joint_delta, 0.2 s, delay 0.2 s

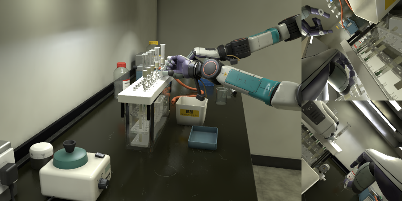R joints 53 53 -75 104 -12 -44 81, 628 -205 181, 60 -1 -80, 79 17 59, 20, tips 15 20 122, 15 75 123, 6 36 87, -9 31 78, -18 32 70. L joints 37 7 -39 72 1 -13 -64, 721 -27 207, 99 14 -4, -14 99 3, 0, tips 18 -39 104, 20 -53 103, 6 -33 73, -8 -29 66, -17 -31 59. Torso joints 578. Camera 496 1061 441, 21 -93 -29, -97 -23 1

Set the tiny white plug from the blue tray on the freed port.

R514503480500496497515501t500500500i500501500m500500500r500500500l500500500 L500502498501502501501501t500496498i501503498m500500501r500499499l501500501
